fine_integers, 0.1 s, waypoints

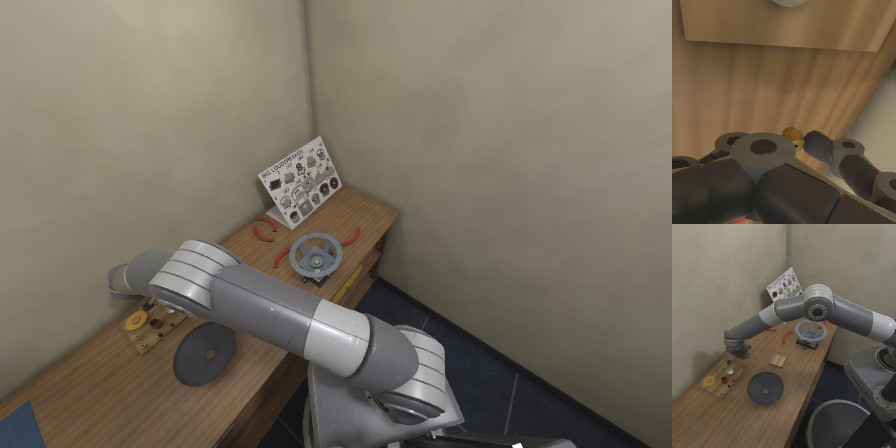R 522 594 74, 46 -4 -89, 62 73 29, 12, tips 0 -10 163, 30 -52 58, 0 25 177, -30 -53 56. Base. Camera 17 141 864, 64 -13 -75, -20 -98 0
52225,59365,7448,9900,24923,1907,1162,0,-1009,16302,3034,-5175,5850,0,2483,17742,-3034,-5306,5578,0,0,0

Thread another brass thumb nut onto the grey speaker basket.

52287,51855,8767,12626,24153,1002,0,0,-717,16141,3034,-4930,5429,0,2160,17652,-3034,-5033,5131,80,0,-7
